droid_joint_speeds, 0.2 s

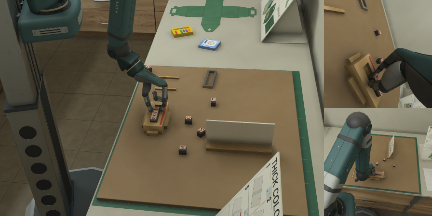R joints 37 59 135 -58 -38, 372 -246 61, -5 -42 -91, 99 -14 1, 11, tips 15 27 124, 15 63 126, 7 44 67. Torso joints 841. Base. Camera 282 -1461 960, 7 80 -59, 99 -13 -6

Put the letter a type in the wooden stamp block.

[0.00, 0.00, 0.00, 0.00, 0.00, 0.85, 0.000, -0.022, 0.002, 0.000, 0.026, 0.002, 0.000, 0.005, -0.006, 0.000, 0.000, 0.000, 0.00]
